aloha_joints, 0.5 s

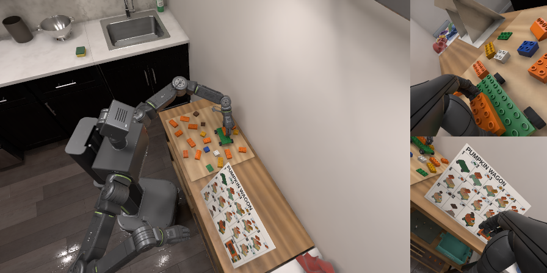R joints 123 100 -91 131 -79 80 -170, 360 -339 1061, 0 0 -100, 91 42 0, 81, tips 13 -10 103, 18 89 104, 3 90 105, -11 90 102, -24 88 86. L joints 102 59 -118 72 138 -59 -72, 558 345 886, -1 0 -100, -38 93 1, 58, tips 12 -2 105, 20 -73 105, 5 -74 105, -8 -35 48, -18 -34 44. Torso joints 650. Base. Camera 480 -497 2068, -4 55 -83, 99 10 2
[1.774, 1.032, -2.056, 1.257, 2.402, -1.036, -1.261, 0.72, 0.012, -0.002, 0.105, 0.020, -0.073, 0.105, 0.005, -0.074, 0.105, -0.008, -0.035, 0.048, -0.018, -0.034, 0.044, 2.153, 1.738, -1.594, 2.283, -1.371, 1.405, -2.973, 1.00, 0.013, -0.010, 0.103, 0.018, 0.089, 0.104, 0.003, 0.090, 0.105, -0.011, 0.090, 0.102, -0.024, 0.088, 0.086, 0.650, 0.000, 0.000, 0.000]

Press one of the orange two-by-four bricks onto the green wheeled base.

[1.760, 1.024, -2.049, 1.244, 2.405, -1.034, -1.269, 0.54, 0.014, -0.024, 0.104, 0.019, -0.061, 0.105, 0.005, -0.065, 0.104, -0.008, -0.035, 0.048, -0.018, -0.034, 0.044, 2.153, 1.739, -1.594, 2.284, -1.371, 1.405, -2.973, 1.00, 0.013, -0.010, 0.103, 0.018, 0.089, 0.104, 0.003, 0.090, 0.105, -0.011, 0.090, 0.102, -0.024, 0.088, 0.086, 0.651, 0.000, 0.000, 0.000]
